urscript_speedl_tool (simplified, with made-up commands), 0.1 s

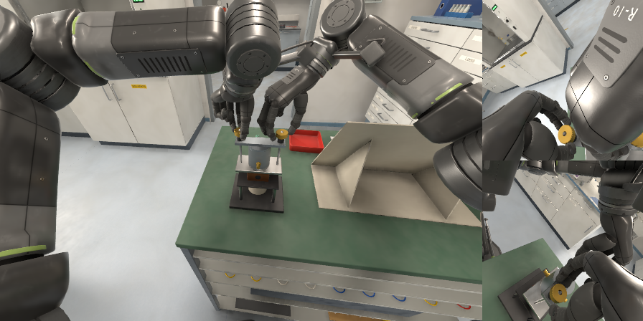R 90 231 365, 0 100 0, -96 0 -27, 34, tips 15 23 124, 24 71 126, 6 71 125, -9 40 66, -22 39 59. L -9 230 377, 0 100 0, 35 0 -94, 25, tips 15 -24 125, 24 -63 126, 6 -65 125, -10 -40 66, -21 -39 60. Base. Head 18 37. Camera 464, -2 66 75, 100 2 0

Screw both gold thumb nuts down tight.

right: speedl(in_tool([0.000, 0.000, 0.000, 0.00, 0.00, 0.00]), a=5)
right: rq_move(166)
right: set_thumb([0.000, 0.000, 0.000])
right: set_index([0.000, 0.000, 0.000])
right: set_middle([0.000, 0.000, 0.000])
right: set_ring([0.000, 0.000, 0.000])
right: set_little([0.000, 0.000, 0.000])
left: speedl(in_tool([0.000, 0.000, 0.000, -0.01, 0.00, 0.08]), a=5)
left: rq_move(237)
left: set_thumb([0.000, -0.033, -0.010])
left: set_index([0.001, 0.021, -0.008])
left: set_middle([0.000, 0.011, -0.015])
left: set_ring([0.001, 0.000, -0.027])
left: set_little([0.010, 0.010, -0.010])
set_base([0.000, 0.000, 0.00])
set_head([0.00, 0.00])
